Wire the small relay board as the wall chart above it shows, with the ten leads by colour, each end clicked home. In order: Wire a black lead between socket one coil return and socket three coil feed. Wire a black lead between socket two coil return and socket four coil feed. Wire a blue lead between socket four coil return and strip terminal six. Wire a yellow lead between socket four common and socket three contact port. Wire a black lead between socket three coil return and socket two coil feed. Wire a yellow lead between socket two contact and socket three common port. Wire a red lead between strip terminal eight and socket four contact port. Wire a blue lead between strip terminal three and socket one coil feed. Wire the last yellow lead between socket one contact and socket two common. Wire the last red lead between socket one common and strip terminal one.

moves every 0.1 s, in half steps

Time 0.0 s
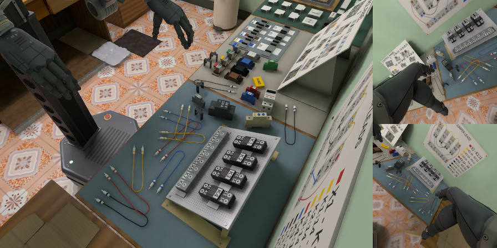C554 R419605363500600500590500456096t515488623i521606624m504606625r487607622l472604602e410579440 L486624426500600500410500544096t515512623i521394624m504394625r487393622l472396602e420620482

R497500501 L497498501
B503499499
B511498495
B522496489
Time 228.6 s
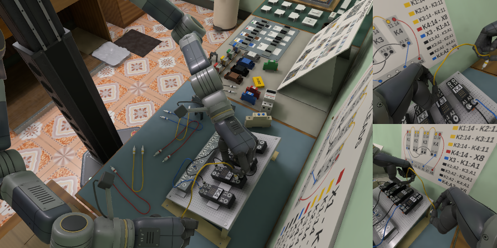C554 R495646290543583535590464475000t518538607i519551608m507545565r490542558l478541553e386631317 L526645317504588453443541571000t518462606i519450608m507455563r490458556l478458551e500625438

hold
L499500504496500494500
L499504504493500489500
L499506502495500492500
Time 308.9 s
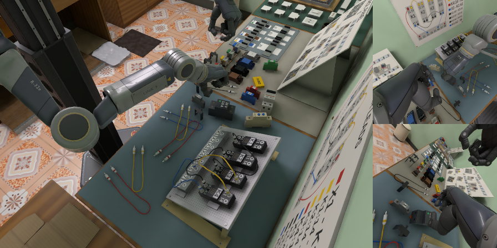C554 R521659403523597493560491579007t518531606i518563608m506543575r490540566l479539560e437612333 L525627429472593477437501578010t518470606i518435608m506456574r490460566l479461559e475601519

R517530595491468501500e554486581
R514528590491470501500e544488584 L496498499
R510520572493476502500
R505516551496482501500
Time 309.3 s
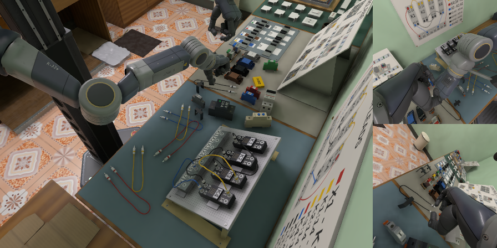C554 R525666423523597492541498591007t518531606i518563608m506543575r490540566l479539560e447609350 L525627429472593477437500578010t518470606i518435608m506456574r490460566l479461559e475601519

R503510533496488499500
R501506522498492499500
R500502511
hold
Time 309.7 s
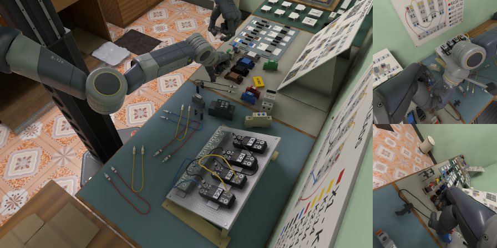C554 R526668428523597491535500594007t518531606i518563608m506543575r490540566l479539560e449609357 L524627429472593477437500578010t518470606i518435608m506456574r490460566l479461559e475601519

hold
hold
R496498499
hold
L496498499
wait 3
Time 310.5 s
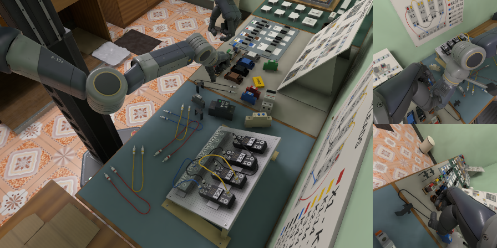C554 R526668428523597491535500594007t518531606i518563608m506543575r490540566l479539560e449609356 L524627429472593477437501578010t518470606i518435608m506456574r490460566l479461559e475601519

R496518499
R494538498
R495550496
R495552496
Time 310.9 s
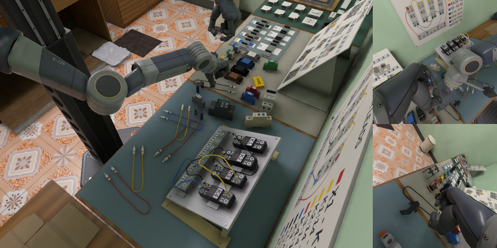C554 R525676427523597491535500594007t518531606i518563608m506543575r490540566l479539560e448612358 L524627429472593477437500578010t518470606i518435608m506456574r490460566l479461559e475601519

R494546498
R494536498
R496524499
R498516499
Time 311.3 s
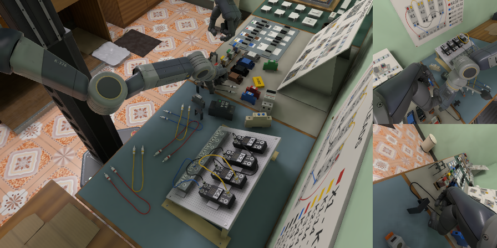C554 R525684427523597492535500594007t518531606i518563608m506543575r490540566l479539560e446616361 L524627429472593477437500578010t518470606i518435608m506456574r490460566l479461559e475601519

R498512499
R496512499
hold
hold
R496504499t500504500i500497501
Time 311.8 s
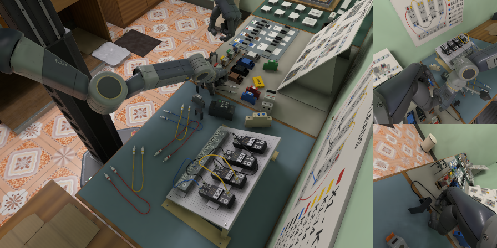C554 R525685427524597492535499594007t518531606i518563607m506543575r490540566l479539560e446616362 L524627429472593477437501578010t518470606i518435608m506456574r490460566l479461559e475601519

Rt500505500i500496501
Ri500496501
Ri501496501
Ri501496501
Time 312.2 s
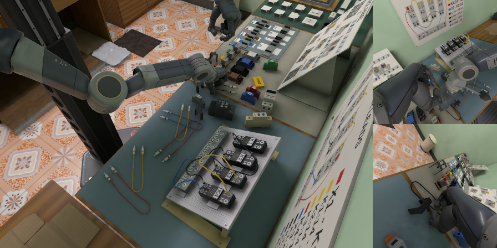C554 R525685428524597492535499594000t518536606i518559607m506543574r490540566l479539560e446616362 L524627429472593477437501578010t518470606i518435608m506456574r490460566l479461559e475601519

Rt500501500i501496501
Rt500502500i500496500
Rt500503500i500495500
hold
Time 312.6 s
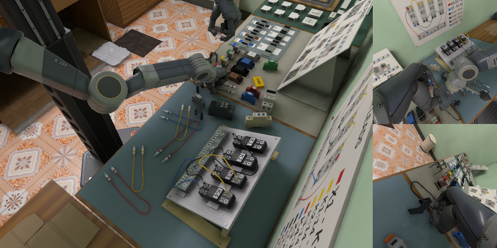C554 R525685428524597492535499594000t518538606i519554607m506543574r490540566l479539560e446616362 L524627429472593477437501578010t518470606i518435608m506456574r490460566l479461559e475601519

Rt500503500i500497500
Rt500503500i501496500
Rt500504500
Rt500504500
Rt500504500i500496499
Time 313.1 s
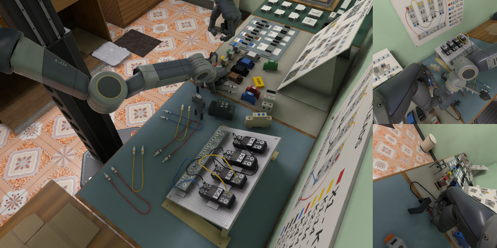C554 R525685427524597492535499594000t518541607i520552608m506543574r490540566l479539560e446616362 L524627429472593477437501578010t518470606i518435608m506456574r490460566l479461559e475601519

Rt500501498i500499499
R494506498t500504497i500496498m500500498r500500498l500500498
Rm500500497r500500497
Rm500500497l501500497
Ri501496498m500500497r500500497
Rm500500497r500500497l501501497
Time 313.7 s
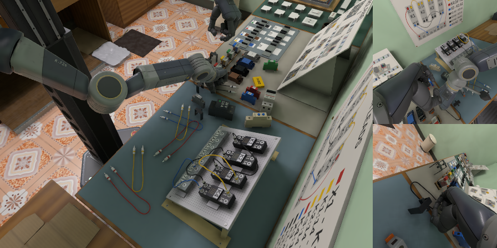C554 R525685428524597492535499594000t517540606i519551607m507543571r490540563l479539557e446616362 L524627429472593477437501578010t518470606i518435608m506456574r490460566l479461559e475601519

Rm500500497r500500497
R494504498m500500497r500500497l500500498 L499498502
R494496498m500500497r500500497l500500498 L512498513
R494486498m500500497e507488492 L528498527
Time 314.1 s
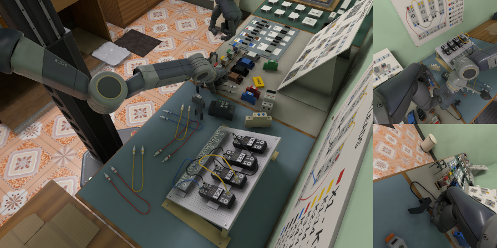C554 R525685427523597492535500594000t518540607i520551608m507544567r490540560l479540554e446616362 L526627430472593477437500578010t518470606i518435608m506456574r490460566l479461559e475601519

R496474499r500501498l500501498 L546500544
R498464499t500503498i500497498m500501499 L557498555
R497452501i500497499m500501501r499501500l500501500 L557498555e514490497
R496442499r499501501l500500501 L550498550
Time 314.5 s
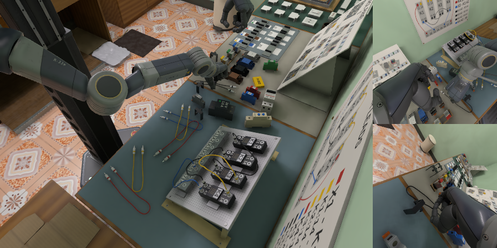C554 R525678427523597492535500594000t517540607i519551608m507544566r490541558l479541553e447613358 L537627441472593477437501578010t518470606i518435608m506456574r490460566l479461559e477600518

R496444499m500500502r500500502l500500502 L538498537
R496454499 L525498524
R496472499r500500501 L510498512
hold
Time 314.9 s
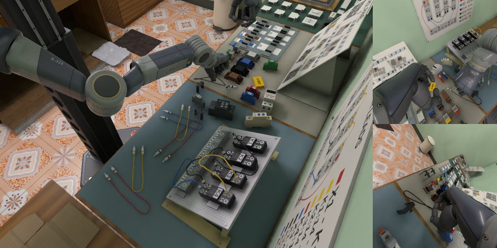C554 R525668427524597492535500594000t517540607i519551608m507544567r490541560l478541554e448610355 L544627447472593477437500578010t518470606i518435608m506456574r490460566l479461559e479600517

hold
hold
Rm500500501 L498498499
hold
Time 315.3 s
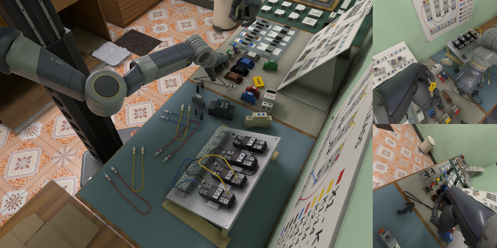C554 R525668427523597491535500594000t517540607i519551608m507544567r490541560l478541554e448610355 L544627447472593477437500578010t518470606i518435608m506456574r490460566l479461559e479600517

R496498499
hold
hold
R496500499
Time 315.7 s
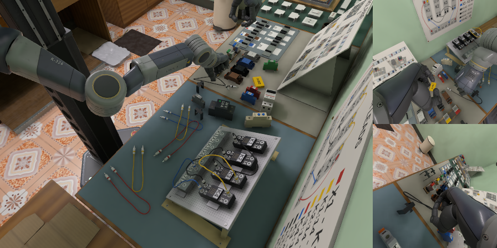C554 R525668427523597491535500594000t517540607i519551608m507544568r490541560l478541554e448610355 L544627447472593477437500578010t518470606i518435608m506456574r490460566l479461559e479600517

hold
hold
hold
hold
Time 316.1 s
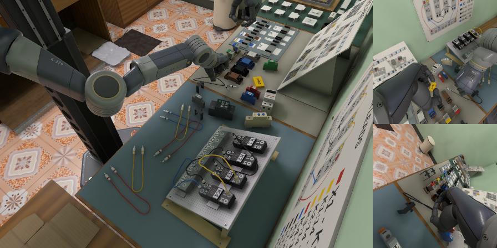C554 R525669427523597491535500594000t517540607i519551608m507544568r490541560l478541554e448610355 L544627447472593477437500578010t518470606i518435608m506456574r490460566l479461559e479600517

hold
hold
hold
hold
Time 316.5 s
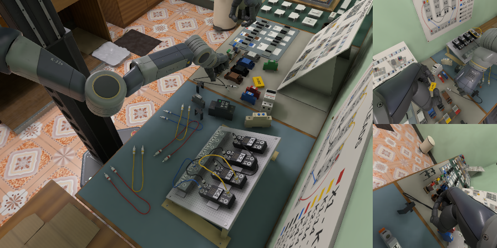C554 R525669427523597492535500594000t517540607i519551608m507544568r490541560l478541554e448610355 L544627447472593477437500578010t518470606i518435608m506456574r490460566l479461559e479600517

hold
hold
hold
hold
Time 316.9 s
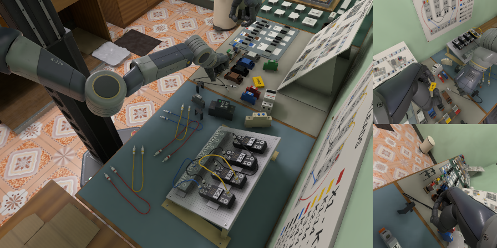C554 R525669427523597492535500594000t517540607i519551608m507544568r490541560l478541554e448610355 L544627447472593477437500578010t518470606i518435608m506456574r490460566l479461559e479600517

hold
hold
hold
hold
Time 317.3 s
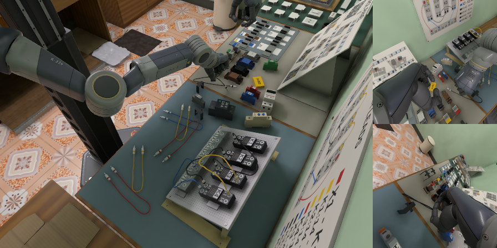C554 R525669427523597492535500594000t517540607i519551608m507544568r490541560l478541554e448610355 L544627447472593477437500578010t518470606i518435608m506456574r490460566l479461559e479600517

hold
hold
hold
hold
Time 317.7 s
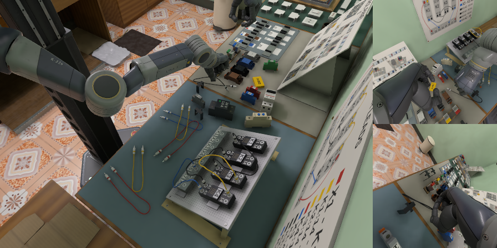C554 R525669427523597491535500594000t517540607i519551608m507544568r490541560l478541554e448610355 L544627447472593477437500578010t518470606i518435608m506456574r490460566l479461559e479600517

hold
hold
hold
hold
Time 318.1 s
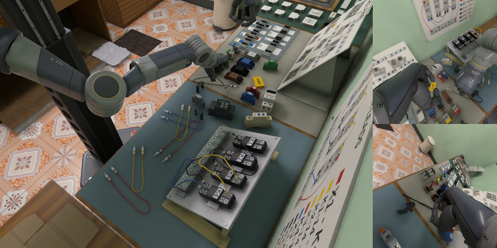C554 R525669427523597492535500594000t517540607i519551608m507544568r490541560l478541554e448610355 L544627447472593477437500578010t518470606i518435608m506456574r490460566l479461559e479600517

hold
hold
hold
hold
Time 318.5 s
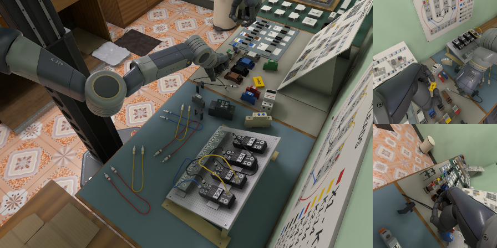C554 R525669427523597492535500594000t517540607i519551608m507544568r490541560l478541554e448610355 L544627447472593477437500578010t518470606i518435608m506456574r490460566l479461559e479600517

hold
hold
hold
R497472503502506501500
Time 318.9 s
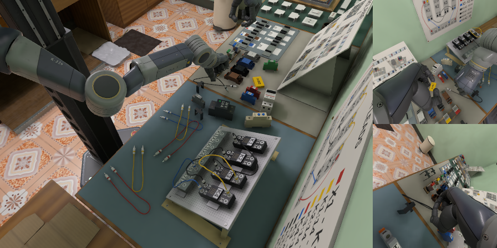C554 R525669427523597492535500594000t517540607i519551608m507544568r490541560l478541554e448610355 L544627447472593477437500578010t518470606i518435608m506456574r490460566l479461559e479600517

R498444506506514502500
R500416506509522503500e512464483
R499400508511528504500e516454485
R500392506511530506500e515452488
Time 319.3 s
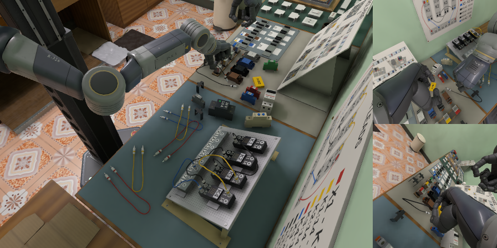C554 R525652429520598494549495587000t517540607i519551608m507544568r490541560l478541554e450603351 L544627447472593477437500578010t518470606i518435608m506456574r490460566l479461559e479600517

R500392506512530507500e513456494
R500392506513530505500e513450494
R498392506513530505500
R497392503512530507500
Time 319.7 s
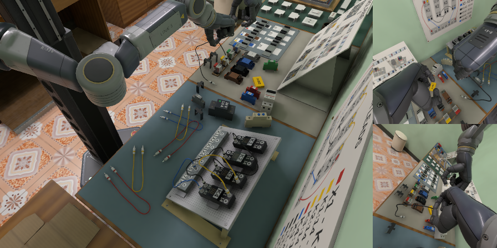C554 R525629430515599500568490573000t517540607i519551608m507544568r490541560l478541554e453592350 L544627447472593477437500578010t518470606i518435608m506456574r490460566l479461559e479600517

R496392499512530507500
R493398491513532505500
R484408479513532505500e501454485
R471426462512532507500
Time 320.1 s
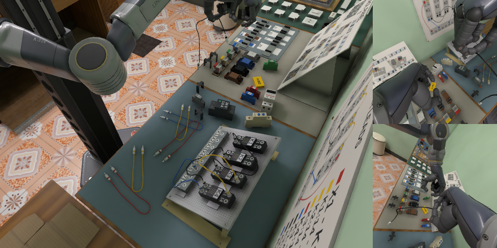C554 R524607428511599506583487554000t517540607i519551608m507544568r490541560l478541554e454583348 L544627447472593477437500578010t518470606i518435608m506456574r490460566l479461559e479600517

R460442445512534507500 L496498499
R449462430512534507500
R442478419512532507500e466504428 L495500496
R438488414512530507500e458508423 L484504486
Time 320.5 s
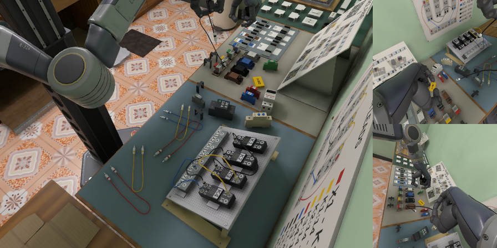C554 R514598414509599513594487530000t517540607i519551608m507544568r490541560l478541554e449581335 L544627447472593477437500578010t518470606i518435608m506456574r490460566l479461559e479600517

R435492410512530507500t501504498m500500499e449514422 L470510470
R435494410512530507500i501497498r500500499l501500499e446518427 L456518452
R435494410512528507500t501505497i501496498m500500498r500501498e443520435 L444526437e492516497
R434494412512528507500m500500498l500500498e439520440 L439528429e495518496
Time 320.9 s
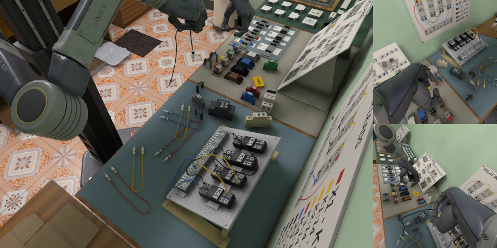C554 R501597395510597521599489507000t518540607i520551608m507544567r490541559l479541554e437584319 L535631437472593477437500578010t518470606i518435608m506456574r490460566l479461559e476603517

R436494413512530507500r500501498e436518443 L435528426e499518491
R436494411512530507500m500500498e432520448 L434530425e502520488
R436494413512528507500e428520453 L433530427e507520486
R440494419511526506500 L433530427e512520483
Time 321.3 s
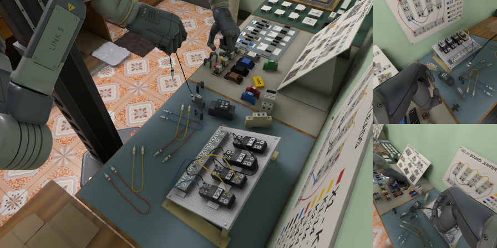C554 R488595376511595528598493484000t518540607i520551608m507544565r490542558l478541552e422588307 L522638421472593477437500578010t518470606i518435608m506456574r490460566l479461559e476607516

R446494427509524505500 L435530426
R455496441509520505500 L435530426
R464496453507516505500 L435530426
R474498467505512504500t500504498i500497498 L437530428
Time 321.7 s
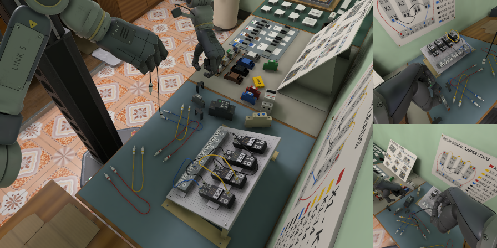C554 R478594363513594532595498468000t518540607i520551608m507544564r490542558l478541552e410592302 L508645404472593477437500578010t518470606i518435608m506456574r490460566l479461559e481613510

R482498479503508503500t500503498i500498499m500500501r500500501l501500501 L438528431
R486498484m500500502 L444524437e528532451
R491498490500502500500m500500503r500499502l501500502 L453520447
R493498495500502500500 L468514465
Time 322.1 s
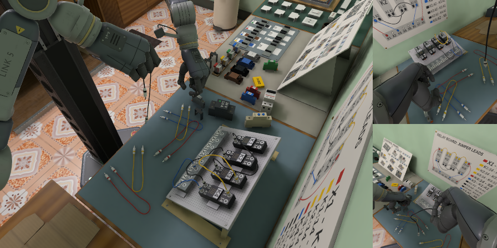C554 R475594359513593533593499464000t517540607i519551608m507544566r490542559l479541553e406593301 L496651390472593477437500578010t518470606i518435608m506456574r490460566l479461559e487620499

R496498499 L480508480
Rr500500501 L490504492
hold
hold
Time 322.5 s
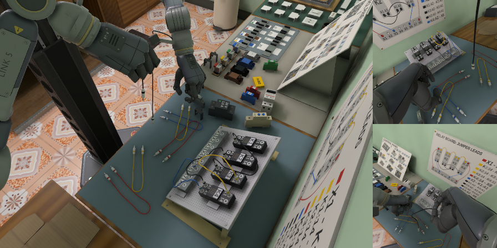C554 R475594359513593533593500463000t517540607i519551608m507544567r490541560l479541554e406593300 L494652387472593477437500578010t518470606i518435608m506456574r490460566l479461559e487622497

hold
Rm500500501
hold
hold
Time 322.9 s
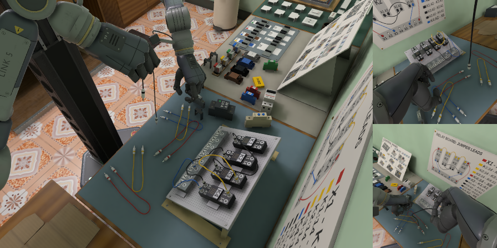C554 R475594359513593533593500464000t517540607i519551608m507544568r490542560l479541554e406593300 L494652387472593477437500578010t518470606i518435608m506456574r490460566l479461559e487622497

L499500502
hold
hold
hold
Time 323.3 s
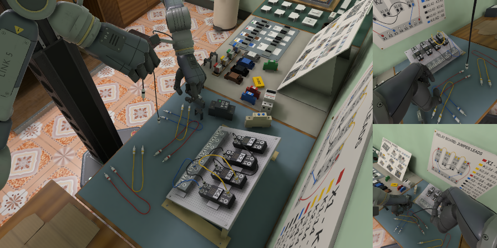C554 R475594359513593533593500464000t517540607i519551608m507544568r490542560l479541554e406593300 L494652388472593477437500578010t518470606i518435608m506456574r490460566l479461559e487622497

hold
hold
hold
hold
